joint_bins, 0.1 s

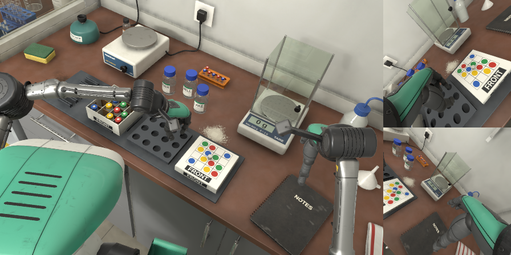R joints 151 83 -81 99 -87 106 -164, 433 -432 1138, 0 -1 -100, 100 0 0, 96, tips 15 -12 123, 21 106 124, 4 106 125, -13 107 122, -28 104 102. L joints 132 18 -91 96 88 -69 51, 521 -102 985, -2 -1 -100, -85 53 1, 12, tips 15 -28 124, 15 -67 126, 7 -43 74, -10 -40 66, -21 -40 59. Torso joints 123. Base. Camera -67 -270 1724, 64 14 -76, 30 -95 8

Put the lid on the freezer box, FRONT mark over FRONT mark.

129 127 129 127 128 130 128 255 128 128 128 128 128 128 128 128 128 128 128 128 128 128 128 136 109 124 113 130 121 144 33 128 128 128 128 128 128 128 128 128 128 128 128 128 128 128 126 128 128 128
